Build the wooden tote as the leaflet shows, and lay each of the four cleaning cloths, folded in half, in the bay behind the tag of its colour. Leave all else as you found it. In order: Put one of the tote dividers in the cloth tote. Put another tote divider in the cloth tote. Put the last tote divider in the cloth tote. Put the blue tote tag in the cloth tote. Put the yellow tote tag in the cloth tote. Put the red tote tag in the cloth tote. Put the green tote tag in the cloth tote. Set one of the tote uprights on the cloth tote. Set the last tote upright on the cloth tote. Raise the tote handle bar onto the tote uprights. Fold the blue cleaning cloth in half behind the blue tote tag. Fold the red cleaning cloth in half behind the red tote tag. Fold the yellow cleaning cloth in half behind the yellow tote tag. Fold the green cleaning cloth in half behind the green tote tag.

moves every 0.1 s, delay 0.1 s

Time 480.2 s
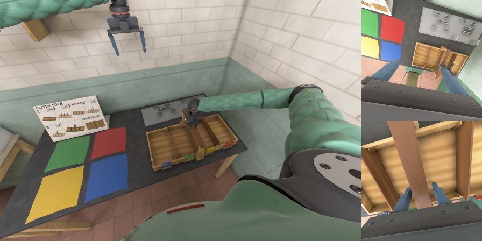C548 R522675387500600500595500531053e638582355 L443554405500600500594500534110e358514312 E480548

hold
hold
R500498499
hold
hold
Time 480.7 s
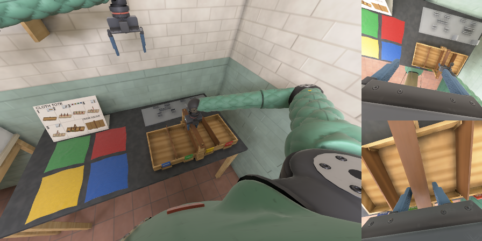C548 R522675387500600500595500531053e638582355 L443554405500600500594500534110e358514312 E480548

hold
R499494498 L497502496500498500500
R499488498 L495506494500495500497
R499480499 L491511492500492500500
R499474499 L488516490500489500494
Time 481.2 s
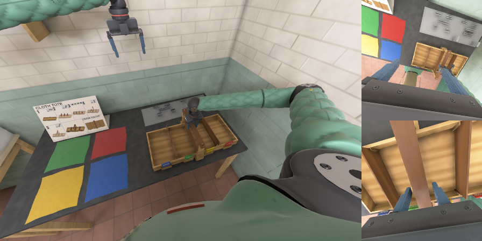C548 R522672387500600500595500531053e639581355 L442556404500600500593501538109e357514311 E480548

R499467498 L484522488500485500500
R499462498 L482526486500482500497
R496462497e498487505 L481527485500481500500
R492468494 L482527485500482500497
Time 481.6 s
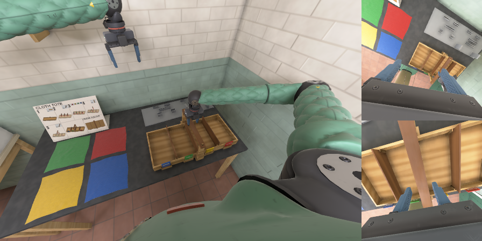C548 R522659387500600500595500531053e641577355 L436566400499600500582501557101e351518307 E480548

R485476489 L482528485500482500500
R478484485 L482529485500481499497e487514491
R471492481 L481528485500481500500
R467497479 L481526486501482500497
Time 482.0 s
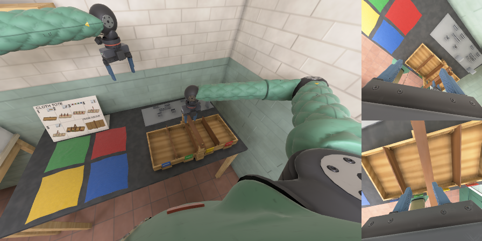C548 R515650383500600500595500531053e638574358 L429578395500600500564500577095e343523302 E480548

R466500478 L481527485500482500500
R465500478e467509520 L482527485500481500497
R465499477 L482528485500481500500
R465499477 L482528485500481500497
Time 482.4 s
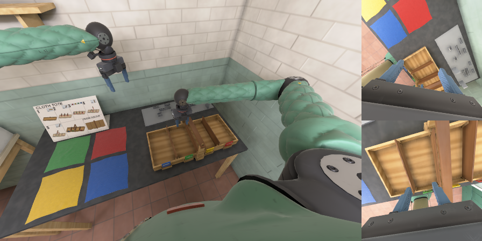C548 R501650375500600500595500531053e627578365 L422590389500600500541500591089e337528296 E480548

R466502476 L482527485500482500500
R466504476 L482528485500482500497e491514491
R467506476 L482529485500481500500e490513489
R468507477 L481527486501481500497
